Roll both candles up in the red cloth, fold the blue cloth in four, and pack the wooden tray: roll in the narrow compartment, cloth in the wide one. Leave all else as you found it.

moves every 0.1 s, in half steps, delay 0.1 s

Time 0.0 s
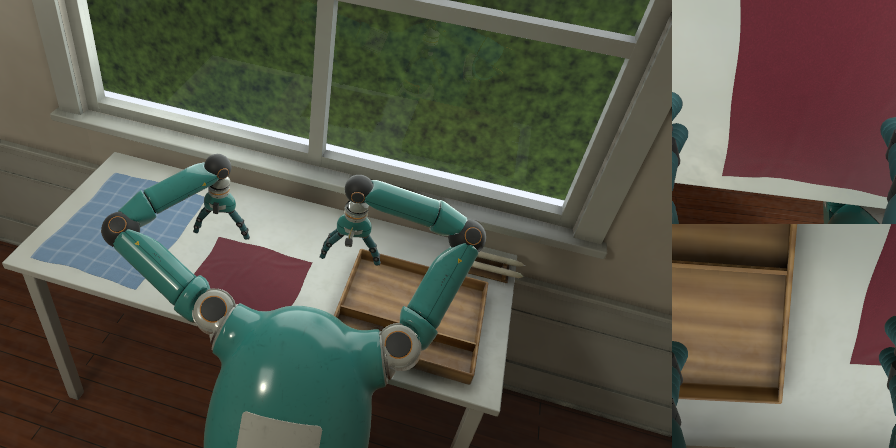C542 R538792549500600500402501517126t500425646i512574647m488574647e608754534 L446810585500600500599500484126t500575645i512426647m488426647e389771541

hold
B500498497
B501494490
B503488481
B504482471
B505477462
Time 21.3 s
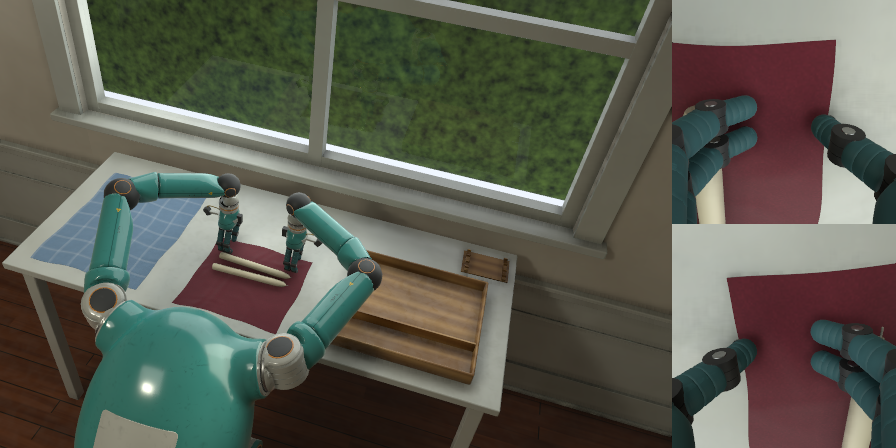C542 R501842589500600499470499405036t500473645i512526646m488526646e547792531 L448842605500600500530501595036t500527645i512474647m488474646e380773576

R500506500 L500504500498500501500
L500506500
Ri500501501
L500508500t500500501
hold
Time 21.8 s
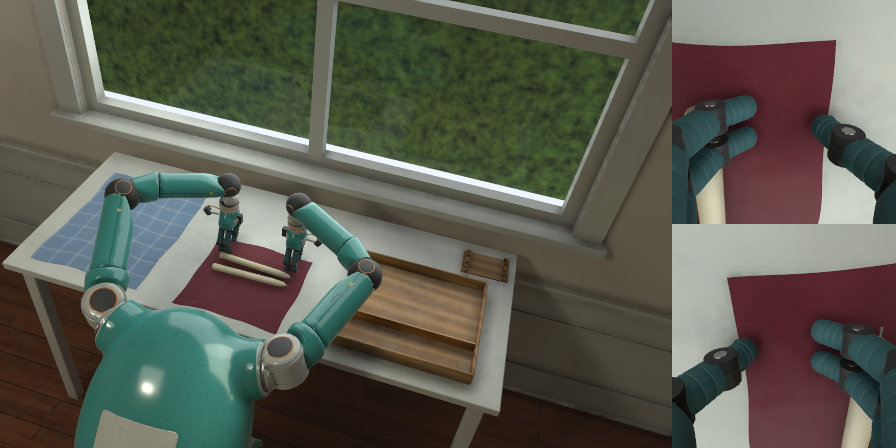C542 R501842589500600500470500405036t500473646i512526646m488526646e547791531 L448842605499600499530501595036t500527645i512474647m488474646e381773576

hold
Rt500506500i500495500m500495500 Lt500495500i500505500m500504500
R500508500
Rt500506500i500495500m500495500 Lt500495500i500505500m500504500
Rt500506500i500495500m500495500 Lt500495500i500505500m500504500
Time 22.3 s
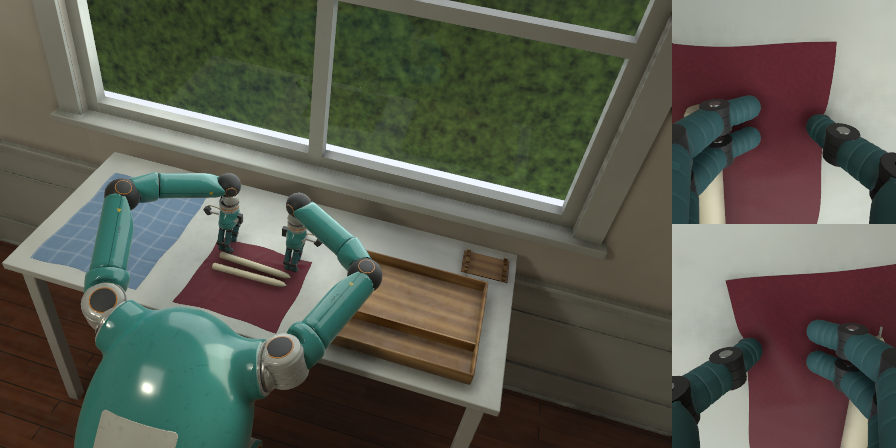C542 R501842589500600500470500405026t500478646i512522646m488522646e547791531 L449842605499600499530501595028t500523645i512477647m488477646e381773576

Rt500505500i500495500m500495500 Lt500495500i500505500m500504500
Rt500505500i500495500m500495500 L498508500t500496500i500505500m500504500
R502506500t500505500i500495500m500495500 Lt500496500i500505500m500504500
Rt500505500i500495500m500495500 Lt500496500i500505500m500504500
Rt500505500i500495500m500495500 Lt500496500i500505500m500504500
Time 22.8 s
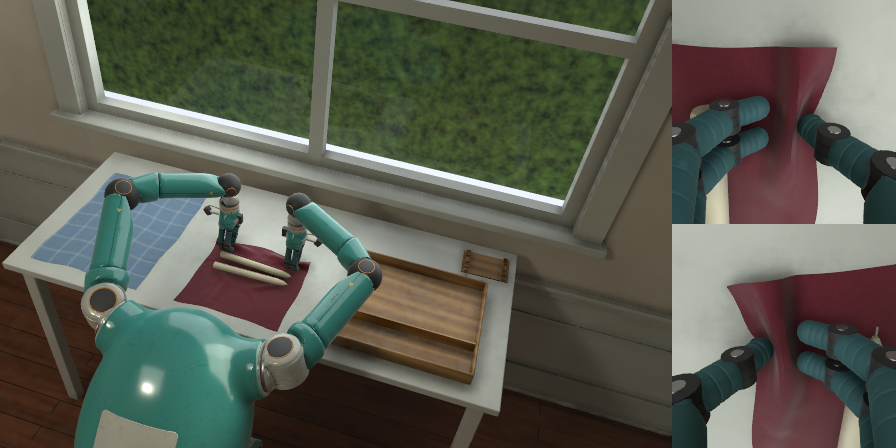C542 R501842589500600500470500405012t500486645i512516646m488515647e547792531 L449842605499600499530501595016t500516645i512484647m488483646e381773576

R500508500t500505500i500495500m500495500 Lt500496500i500505500m500504500
Rt500505500i500495500m500495500 Lt500496500i500505500m500504500
Rt500504500i500495500m500495500 Li500505500m500504500
Rt500504500i500495500m500495500 Lt500497501i500505500m500504500
Rt500504500i500495500m500495500 Lt500497501i500505500m500504500
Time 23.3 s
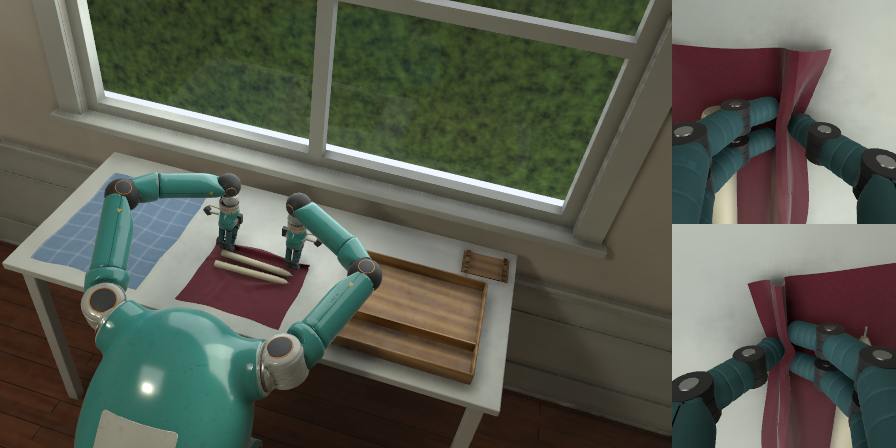C542 R501842589500600500470500405000t500492645i512509646m488509647e547792531 L448842605499600499530501595005t500511645i512489647m488488646e381773576

Rt500505500i500495500m500495500 Lt500496500i500505500m500504500
Rt500499500i500495500m500499500 L498510500t500496500i500505500m500504500
R502508500t500499499i500494499m500499499 Lt500496500i500506500m500505500
Rt500503499i500498499m500497499 Lt500496500i500505500m500505500
R501506502t500508498i500496498m500494498 L500508502t500501500i500506500m500506500
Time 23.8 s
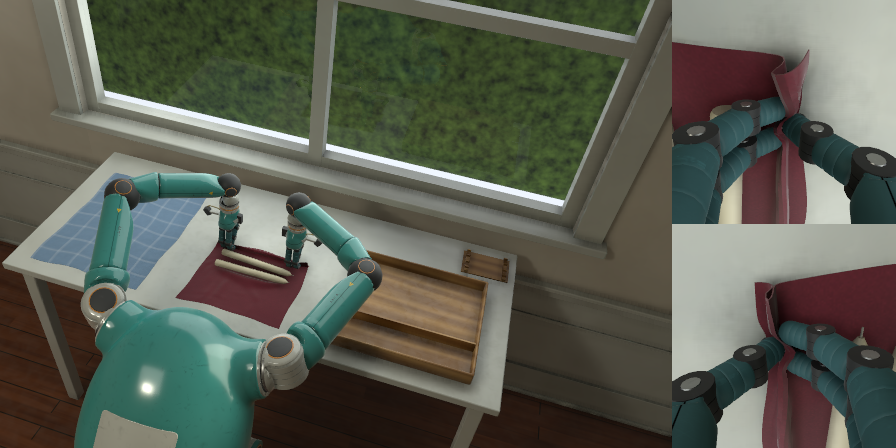C542 R501842589500600499470499405000t500491646i512505647m488508647e547792531 L448842605499600499530501595000t500508646i512495647m488493647e381773576

Rt500512495i500493496m500491496 Li500501499m500507499
R500508500t500514493i500490495m500489495 Lt500496498i500504498m500504498
Lt500490497i500507497m500506497
Rt500513494 L498508501t500486494i500510495m500509495
Lt500486494i500511495m500510495
hold
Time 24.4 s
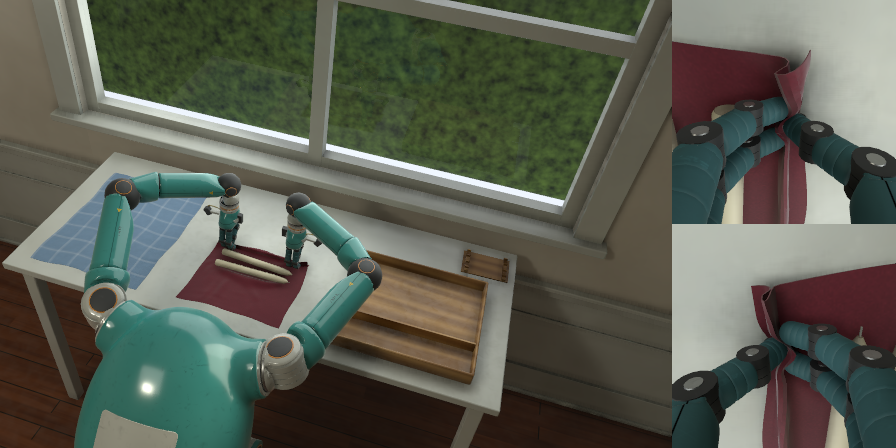C542 R500842589500600500470500405000t500494646i512505647m488507646e547792531 L449842605499600499530501595000t500507646i512496647m488495647e381773576

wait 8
R500502498 L498502500
R499496498 L496496499
R497484493 L495484495500502500500
R494472488502502499500 L494472490502502499500
R492468480507502497500 L492468482507502497500
R488470471509502498500 L490470473509500496500
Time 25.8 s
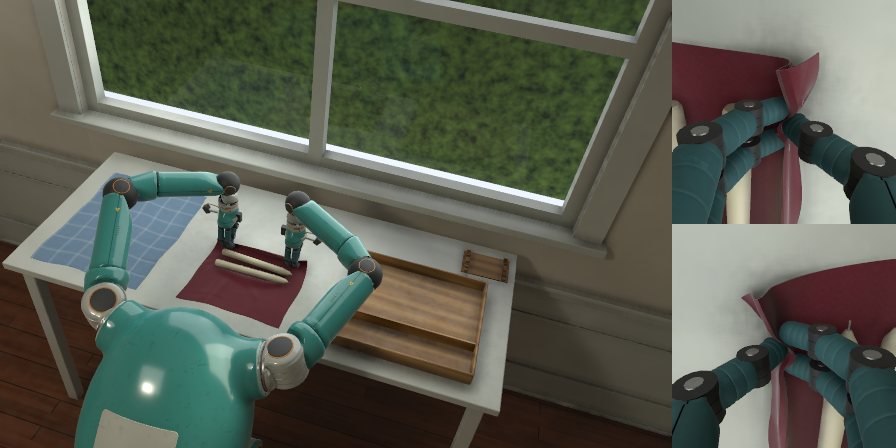C542 R499838587500600501469501405000t500494646i512505647m488506646e548789530 L448838604500600500531500595000t500507646i512496647m488495647e378770575

R487476460511500496500 L488476462512500494500
R486482454513500495500 L486482456515500495500
R485490451518500494500 L485490451517500496500
R485496449520500494500 L485496451520500494500
R485504451520500494500 L484502453520500494500
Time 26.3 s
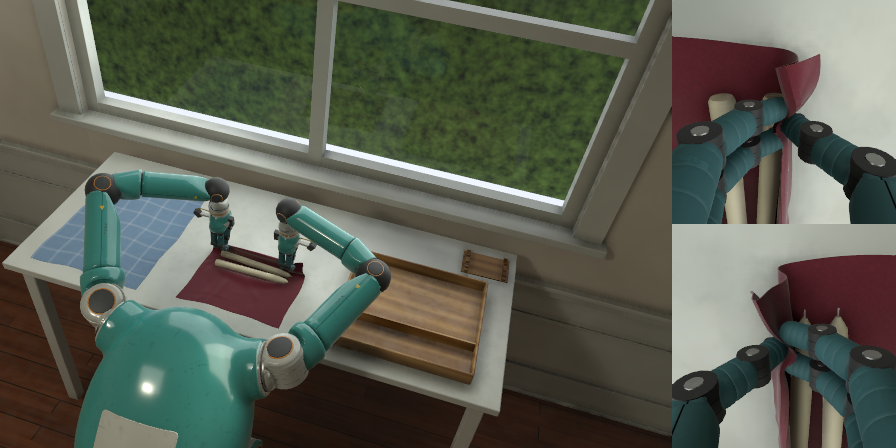C542 R496833577505599513469513406000t500494646i512505647m488506646e552787526 L444833594504599512531487594000t500507646i512496647m488495647e369766572

R484508453518500494500e516492483 L486508456518500494500
R487512460515500495500e509492490 L487512460518500494500
R489512467513500495500e506496491 L489512467515500495500e482508498
R493510476511500496500 L493508476511500496500
R495508485 L495508485507500497500
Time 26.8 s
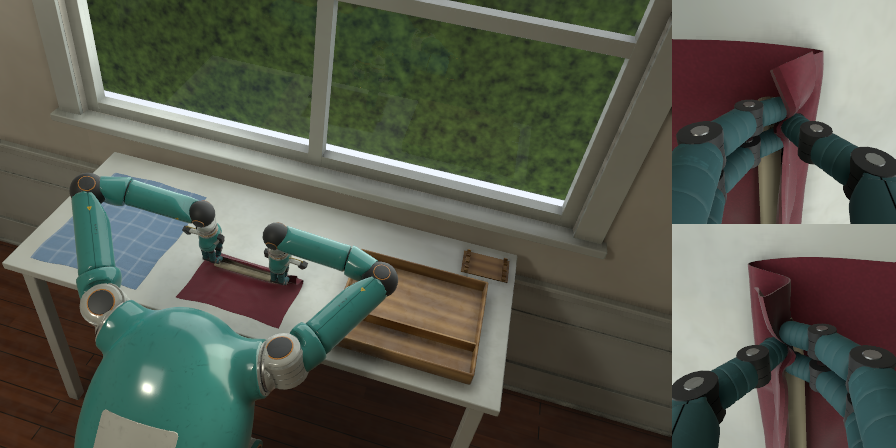C542 R492835565510595530471532410000t500494646i512505647m488506646e556785522 L441835582510595530530469590000t500507646i512496647m488495647e361765569

R498504491502500500500 L497504493
R499502498500500500500
R500500500
hold
hold
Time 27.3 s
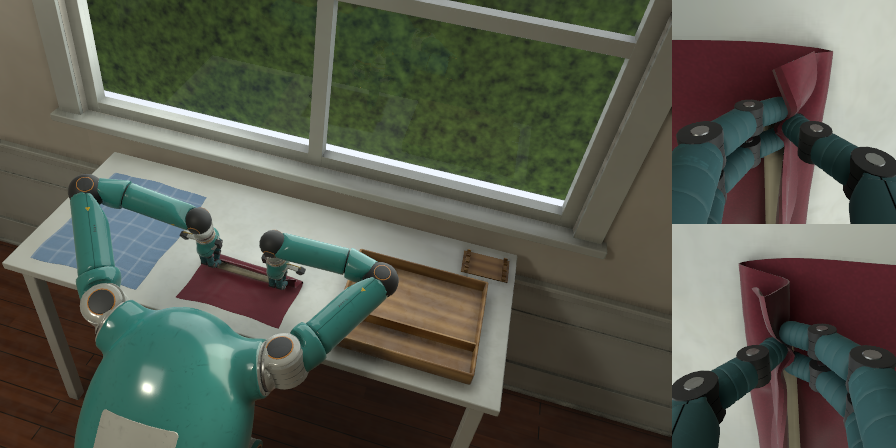C542 R492836564511594532471534410000t500494646i512505647m488506646e556785522 L440836581511594532529466590000t500507646i512496647m488495647e361765569

hold
hold
hold
hold
hold
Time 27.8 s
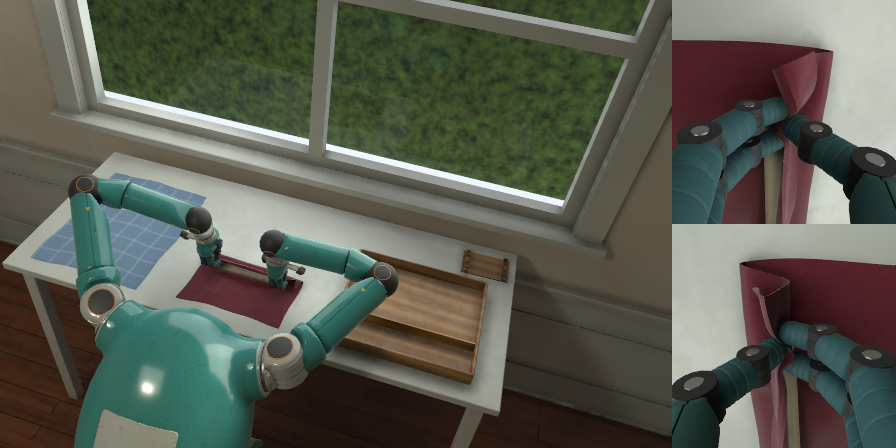C542 R492836564511594532471534410000t500494646i512505647m488506646e556785522 L440836581511594532529467590000t500507646i512496647m488495647e361765569

hold
hold
hold
hold
R500500498t500511495i500492497m500492497 L500500498t500489494i500509495m500508496
R499500496t500501498i500501499m500501499 L499500496t500499497i500499498m500499498
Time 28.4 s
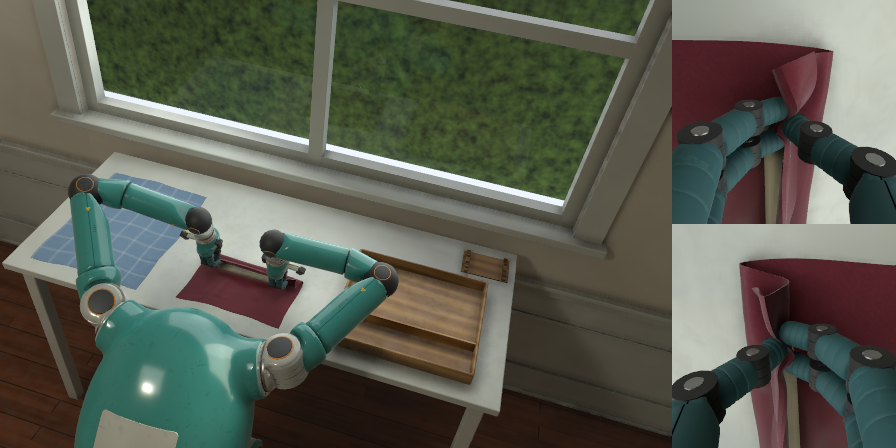C542 R492836564511594532471534410000t500494646i512505647m488506646e556785522 L440836581511594532529467590000t500507646i512496647m488495647e361765569

R497500493t500488500i500513500m500512500 L497500493t500512500i500487500m500487500
R498500491t500483500i500517500m500516500 L498500491t500517501i500482500m500483500
R496500491t500484501i500515501m500515501 L498500489t500516501i500483500
R494498488i500508500m500508500 L496498489500500502500t500508500i500491500
R493496484t500497500m500503500 L495496485
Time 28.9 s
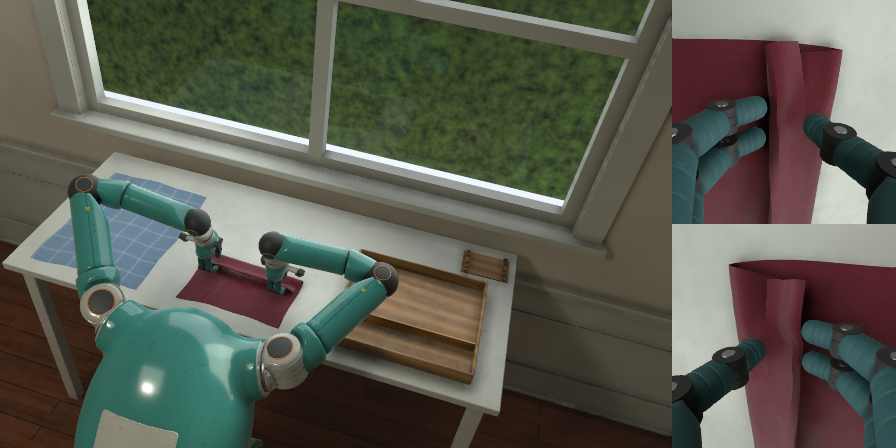C542 R491836562511594532471534410027t500477646i512521647m488521647e556785522 L440836579511594532529467590027t500523646i512479646m488479646e360765569

R493494478496500501500 L493496478495500503500
R491490469489502504500 L491490469489500504500
R487482460485502505500 L489482460485500505500e488500497
R483470447478500507500 L483470447478500505500e491502496
R479460438473500508500 L480462436473500508500
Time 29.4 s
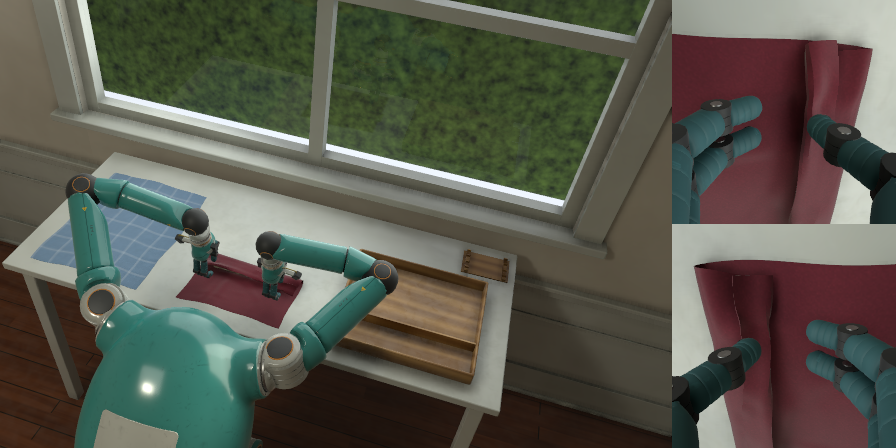C542 R488832553508597524469525408030t500476646i512523646m488523646e556783522 L437833570507597523530475592030t500524645i512477647m488477646e359764568

R478456433471500510500 L479456431471500510500
R480458436473500508500e495474497 L480456436473500508500e497500497
R485468451480500506500 L485466451478500507500e498506501
R489478469485500505500 L491478469485500505500
R495490487 L497490485
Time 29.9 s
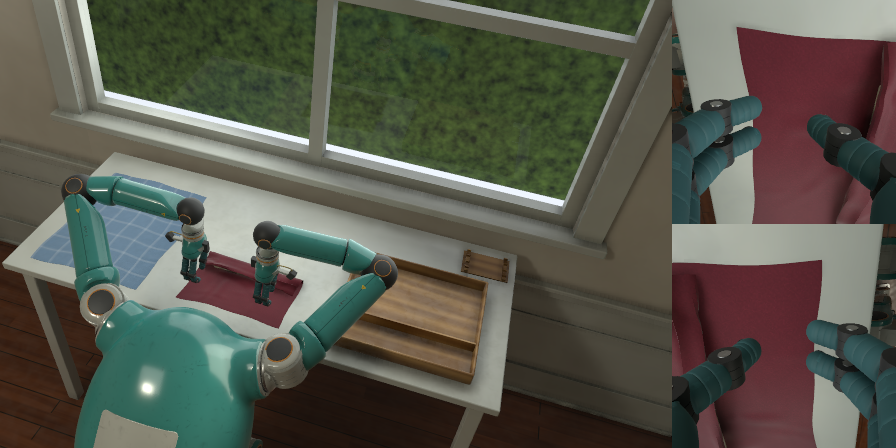C542 R483822537501600501468501405030t500476646i512523646m488523646e554777521 L431822554500600501531499595030t500524645i512477647m488477646e357763566

R499498496 L499496496498500501500
hold
R500500500
R500502500t500497500i500503500m500503500 L500504500t500503500i500497500m500497500
R501514502 L500514500
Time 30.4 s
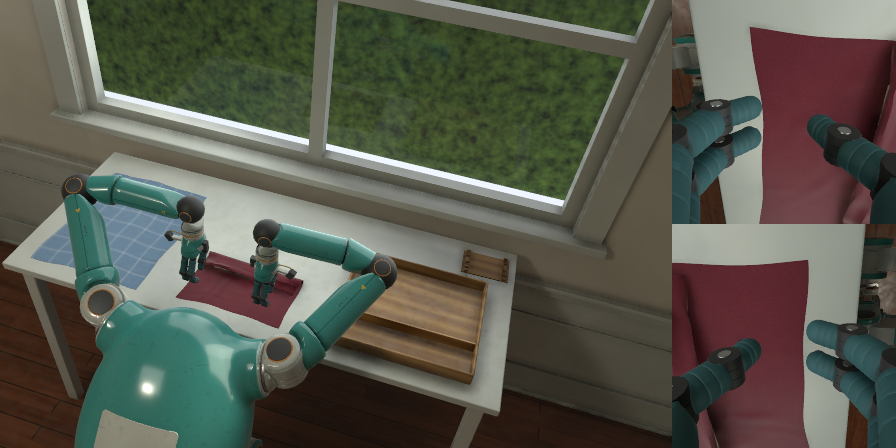C542 R482822536500600500468500405031t500475646i512523646m488523646e554777521 L431822553499600500531500595031t500525645i512477647m488476646e358763567

R501530502500498500500m500503500 L498530500498498500500i500497500
R503548505500496502500 L498550501
R503564505498496501500 L498564501498498500500
R503566505e507532504 L500568502498498500500
R501560504500498500500 L500560502
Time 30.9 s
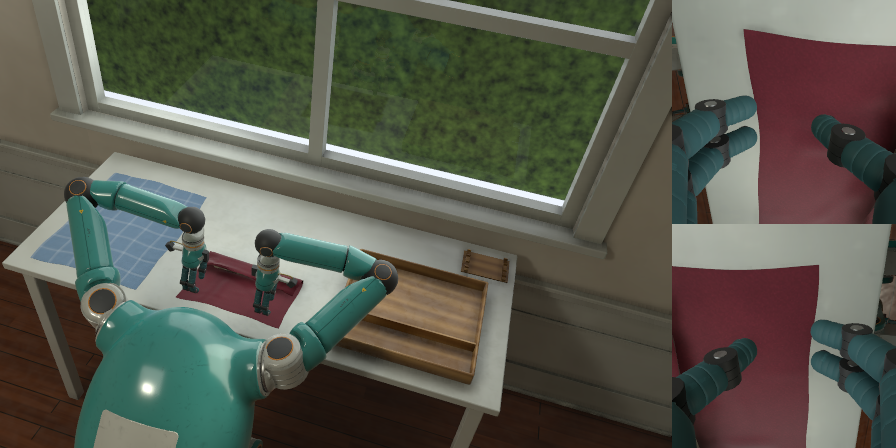C542 R483835537500600499471499404036t500473646i512526647m488526646e556784522 L431835553500600498530502595036t500527645i512474647m488474647e358769569

R501544502 L498544500500498500500
R500530500 L498530500
R500516500 L500518500
R500510500 L500510500e502498500
hold
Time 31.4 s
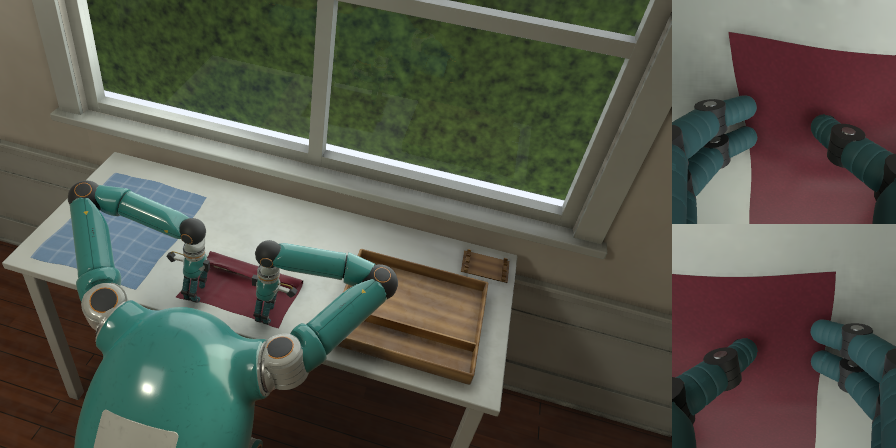C542 R483842538500600499471499404036t500473646i512526646m488526646e556788522 L431842553500600498529502596036t500527645i512474646m488474646e358772571

hold
hold
Rt500505500i500496500m500496500 Lt500496500i500505500m500504500
hold
R500504500t500505500m500496500 Lm500504500
Rt500505500i500496500m500496500 L500504500t500496500i500504500m500504500
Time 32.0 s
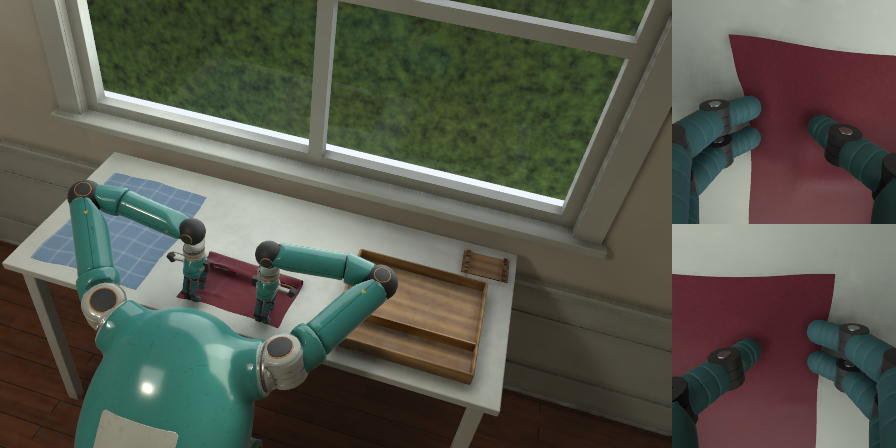C542 R483842538500600500471500404028t500477645i512522646m488523646e556788522 L431842553500600498529502596030t500524645i512478646m488478646e358772571

Rt500505500m500496500 Li500504500m500504500
Rt500505500i500496500m500496500 Lt500496500i500504500m500504500
Rt500504500i500496500m500496500 Lt500496501i500504501m500504501
Rt500504500m500496500 L499506498i500504501m500504501
Rt500504500i500496500m500496500 Lt500496500i500504500m500504500
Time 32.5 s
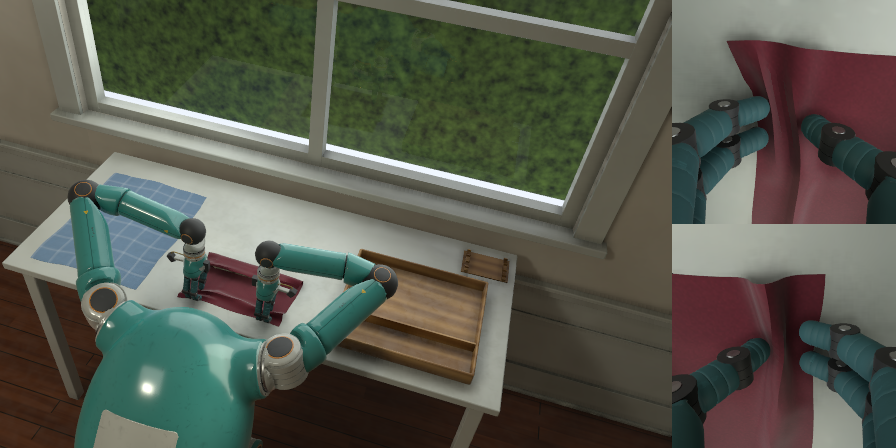C542 R483842538500600500471500404018t500482645i512518646m488518646e556788522 L431842554500600498529502596020t500520645i512483647m488482647e358772571

R500506500t500504500m500496500 L498506500t500495500i500505500m500505500
Rt500504500i500497500m500496500 Lt500495500i500505500m500505500
R500504500t500504501i500497501m500496501 Lt500495500i500505500m500505500
Rt500504501i500497501m500496501 Lt500495500i500505500m500505500
Rt500504500i500496500m500496500 L500504500t500495500i500505500m500505500
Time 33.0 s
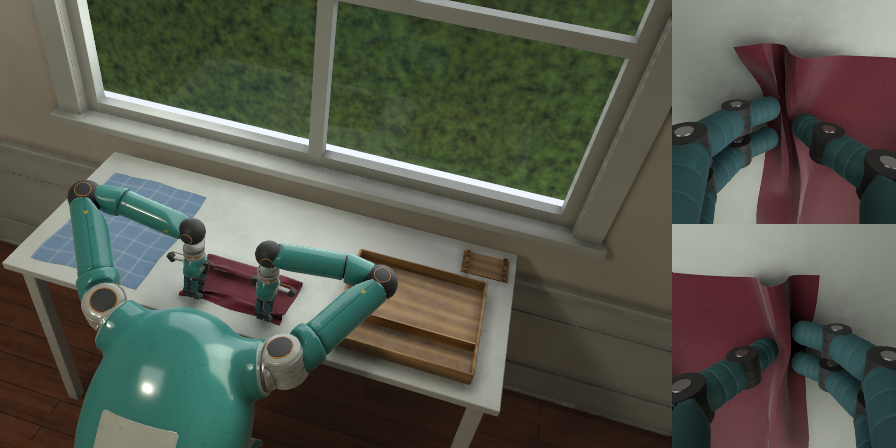C542 R483842538500600500471500404007t500488645i512513646m488512647e556788522 L431842554500600498529502596007t500514645i512490646m488489647e358772571

Rt500505500i500495500m500495500 Lt500496500i500505500m500505500
Rt500505500i500495500m500495500 Lt500496500i500505500m500505500
Rt500505500i500496500m500495500 L499506498t500496500i500505500m500505500
Rt500505500i500495500m500495500 Lt500495500i500505500m500505500
Rt500500499i500495500m500494500 Lt500497499i500502499m500502499
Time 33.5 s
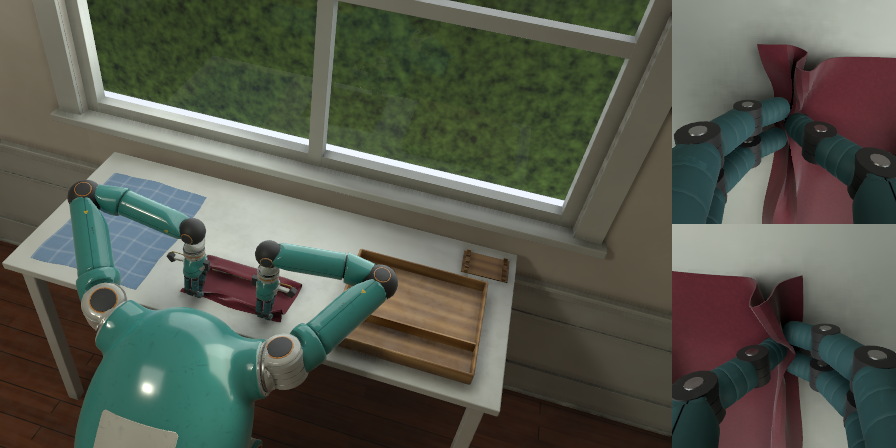C542 R483842538500600500471500404000t500493646i512507647m488507647e556788522 L431842553500600498529502596000t500510646i512496647m488495647e358772571

Rt500500499i500494500m500498499 L498506500t500492496i500506497m500506497
R502504500498500500500t500502499i500496499m500497499 Lt500487494i500509495m500510495
R502504500t500508498i500497498m500495498 L498504500t500487494i500510496m500510496
Rt500512495i500494496m500491496
Rt500515493i500491495m500489495
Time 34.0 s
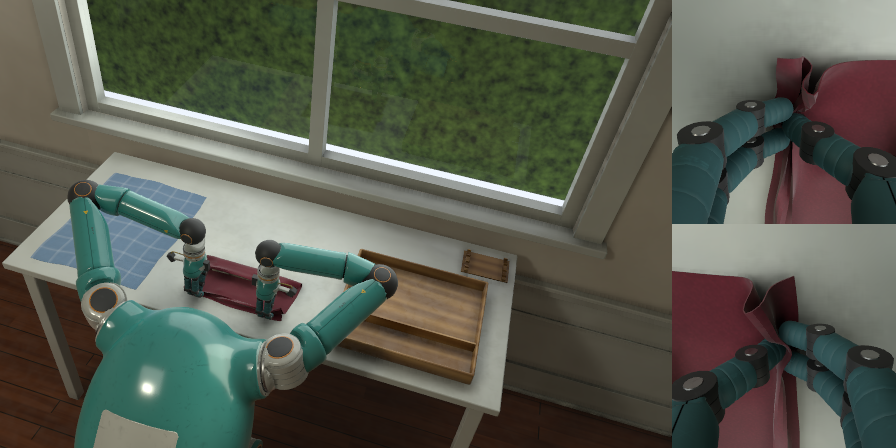C542 R483842538500600499471499404000t500493646i512505647m488506647e556788522 L431842554500600498529502596000t500508645i512498646m488497647e358772571

hold
hold
hold
hold
hold
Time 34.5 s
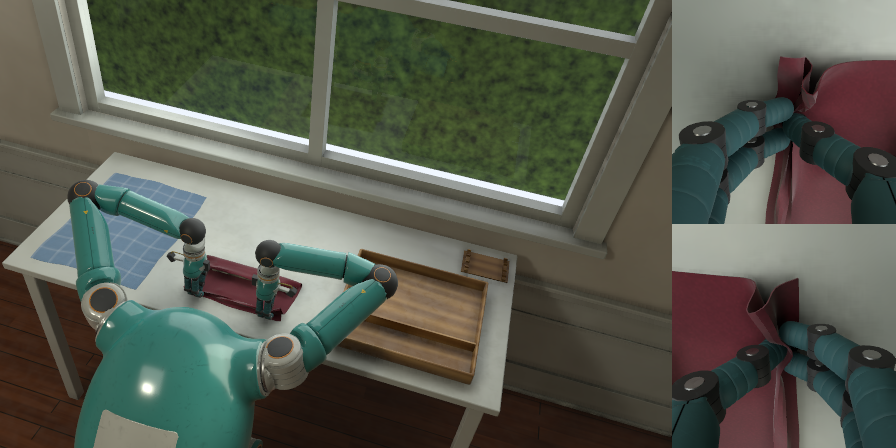C542 R483842538500600499471499404000t500493646i512505647m488505647e556788522 L431842553500600498529502596000t500508645i512498647m488497647e358772571

hold
hold
hold
hold
hold
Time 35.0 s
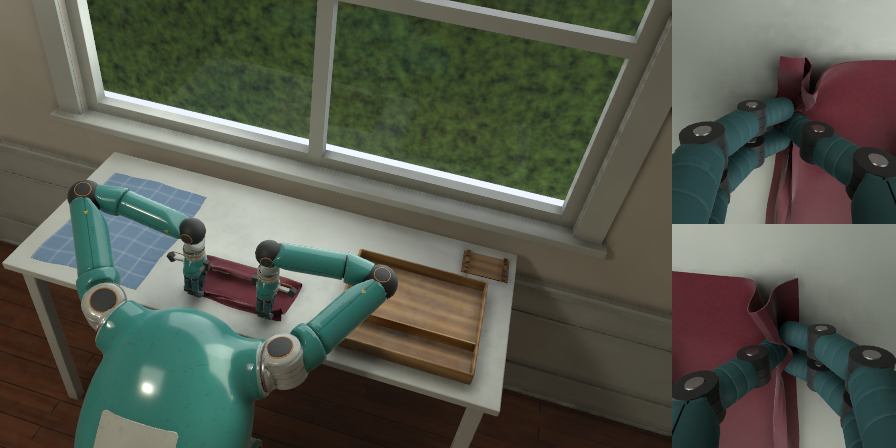C542 R483842538500600499471499404000t500493646i512505647m488505647e556788522 L431842553500600498529502596000t500508645i512498647m488497647e358772571

hold
hold
hold
hold
hold
hold
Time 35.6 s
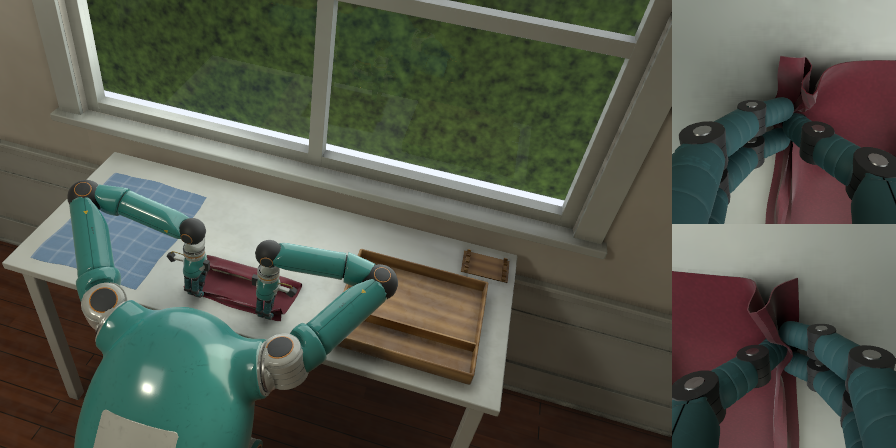C542 R483842538500600499471499404000t500493646i512505647m488505647e556788522 L431842553500600498529502596000t500508645i512498647m488497647e358772571

hold
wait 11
L500502500
Lt500493496i500503497m500503497
Lt500507499i500489500m500489500
L498498500t500519500i500477500m500478500
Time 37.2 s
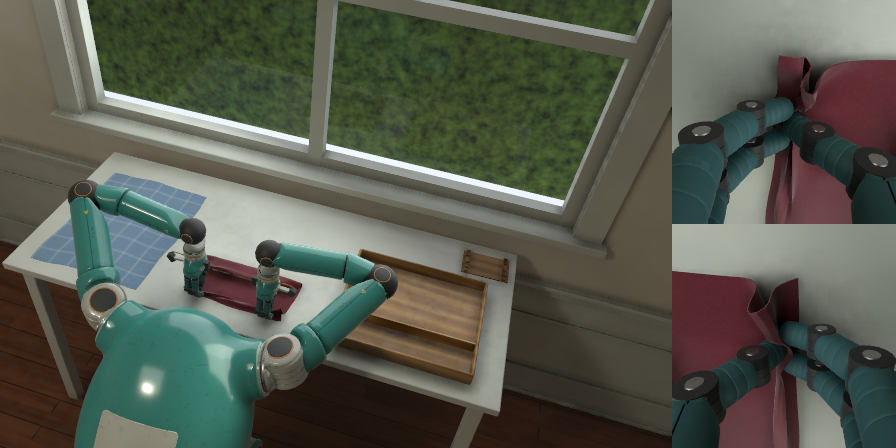C542 R483842538500600499471499404000t500493646i512505647m488505647e556788522 L431842554500600498529502596000t500508644i512496646m488495646e358772571

L499494498t500521501i500475501m500476501
L500492500m500482500
L502492500i500492500m500492500
L502492500
L500490502
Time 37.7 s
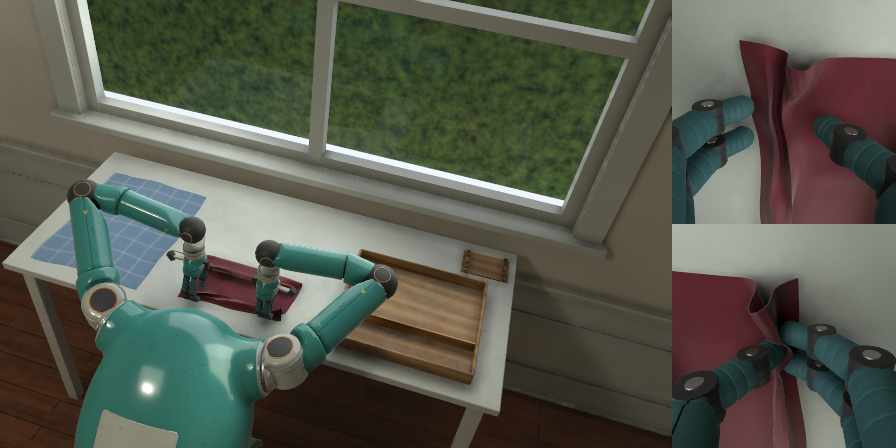C542 R483842538500600499471499404000t500493646i512505647m488505647e556788522 L431840553500600498529502596040t500529645i512472647m488472646e358771571

L500490502
L501490502
L501492502
hold
hold
